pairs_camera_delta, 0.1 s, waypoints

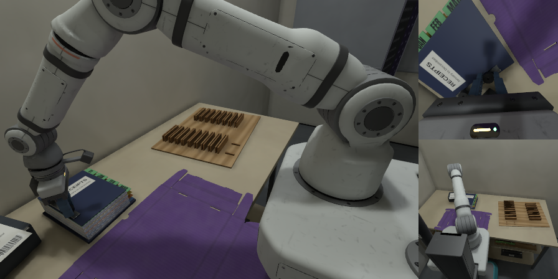R -377 184 591, 2 86 51, 45 45 -77, 25. Base. Camera 535, -3 -86 -51

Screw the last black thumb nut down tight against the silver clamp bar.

position x=+1 y=+0 z=+0 rotation rx=+0.1 ry=+4.3 rz=+2.5 grip=-10 | base forward=+1 left=+0 turn_left=+0.0
